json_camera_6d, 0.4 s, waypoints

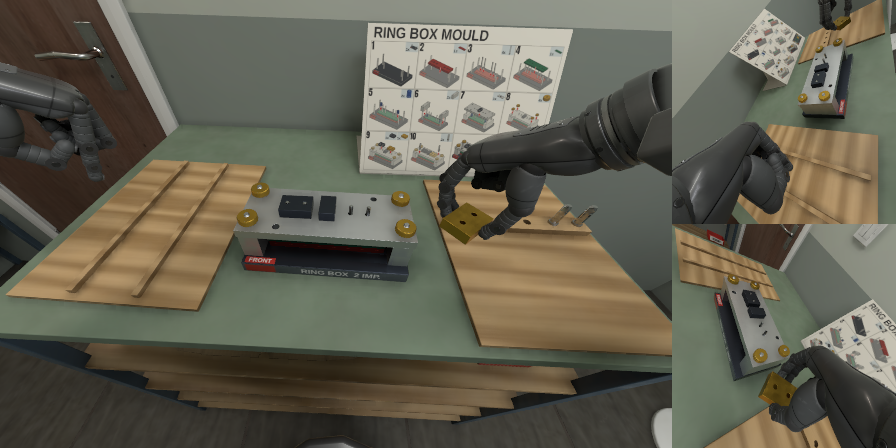R 172 -8 311, -3 69 72, -60 -59 54, 35, tips 15 22 124, 23 72 126, 7 72 125, -10 43 56, -22 42 51. L -311 -67 308, -3 69 72, -75 46 -47, 0, tips 21 -44 80, 17 -47 124, 6 -43 75, -10 -41 67, -23 -38 60. Base. Head -4 30. Camera 337, 2 -69 -73
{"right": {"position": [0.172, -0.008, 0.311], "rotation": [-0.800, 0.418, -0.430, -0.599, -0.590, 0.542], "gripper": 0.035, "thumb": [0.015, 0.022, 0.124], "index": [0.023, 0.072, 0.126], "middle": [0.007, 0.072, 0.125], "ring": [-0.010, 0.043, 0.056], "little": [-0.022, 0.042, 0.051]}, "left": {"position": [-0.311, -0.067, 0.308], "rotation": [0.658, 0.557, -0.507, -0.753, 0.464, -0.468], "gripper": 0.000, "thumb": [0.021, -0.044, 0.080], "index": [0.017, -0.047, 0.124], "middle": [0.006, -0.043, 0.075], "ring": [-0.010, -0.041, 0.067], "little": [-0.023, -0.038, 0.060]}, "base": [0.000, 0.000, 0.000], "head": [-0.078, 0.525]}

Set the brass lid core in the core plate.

{"right": {"position": [0.080, -0.039, 0.323], "rotation": [-0.986, 0.100, -0.133, -0.164, -0.717, 0.677], "gripper": 0.021, "thumb": [0.016, 0.037, 0.121], "index": [0.023, 0.064, 0.124], "middle": [0.006, 0.064, 0.123], "ring": [-0.010, 0.042, 0.056], "little": [-0.021, 0.041, 0.051]}, "left": {"position": [-0.311, -0.067, 0.308], "rotation": [0.658, 0.556, -0.508, -0.753, 0.464, -0.467], "gripper": 0.000, "thumb": [0.021, -0.044, 0.080], "index": [0.017, -0.048, 0.125], "middle": [0.006, -0.043, 0.075], "ring": [-0.010, -0.040, 0.067], "little": [-0.023, -0.038, 0.060]}, "base": [0.000, 0.000, 0.000], "head": [-0.076, 0.525]}
